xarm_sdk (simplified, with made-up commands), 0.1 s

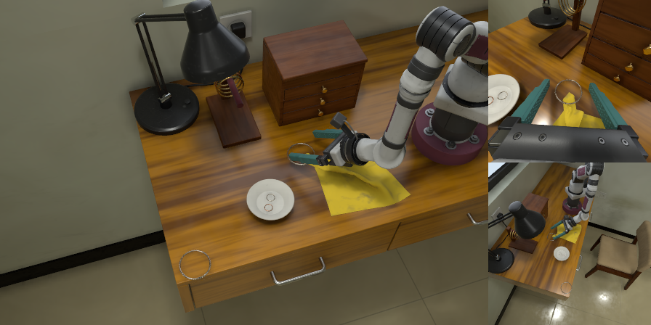R 217 -288 51, -19 -77 -61, -97 24 0, 80. Camera 948 -53 1060, -50 -28 -82, -47 88 -1
arm.set_servo_cartesian([217.2, -287.7, 51.1, -179.7, -52.7, -104.1])
arm.set_gripper_position(850)

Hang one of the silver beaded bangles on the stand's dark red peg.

arm.set_servo_cartesian([215.4, -291.6, 35.0, -179.8, -52.6, -104.1])
